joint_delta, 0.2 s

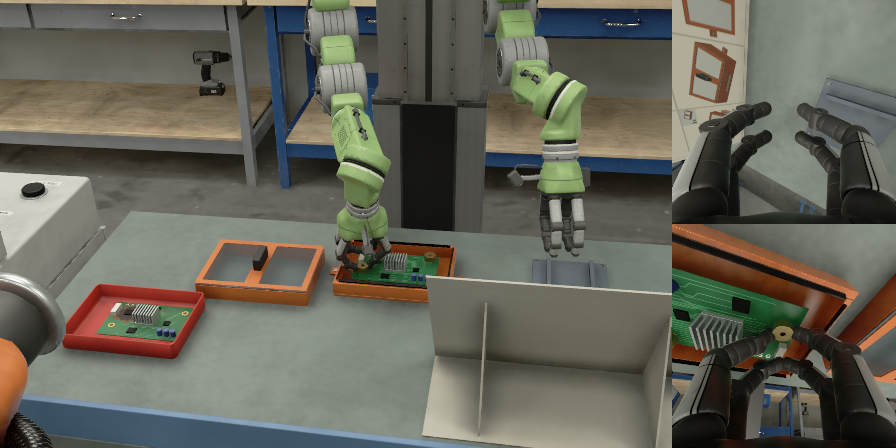R joints -18 15 38 37 57 -144 146, 479 -69 43, -33 -11 -94, 33 -94 0, 13, tips 17 -15 146, 18 14 146, -18 3 141, -18 -6 142. L joints 13 -29 86 47 30 -98 29, 548 301 140, 37 8 -93, -91 -18 -37, 27, tips 18 21 146, 18 -21 147, -18 -21 147, -18 21 146. Torso joints 809. Base. Camera 1821 212 917, -84 -20 -50, -21 98 -5

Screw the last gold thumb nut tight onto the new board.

R500506496500498504498487t500508497i499488496m500492496r500509496 L500502499499500500500501t500499500i500500500m500500500r500500500 B500500500
